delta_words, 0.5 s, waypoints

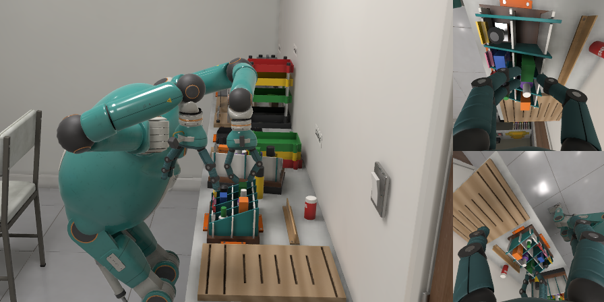R -80 539 1328, 0 100 0, -87 0 50, 126, tips 0 -75 145, 12 74 146, -12 74 146. L 63 631 1572, 6 99 -15, 100 -6 1, 25, tips 0 22 145, 12 -20 147, -12 -21 146. Base. Camera 754, 1 33 94, 100 -2 0

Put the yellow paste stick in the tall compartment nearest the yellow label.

R right 0t500500500i500500500m500500500 L right 62 up 8 away 167 tipaway 9 cw 21 tipleft 3 open 11t500505501i500494500m500494500
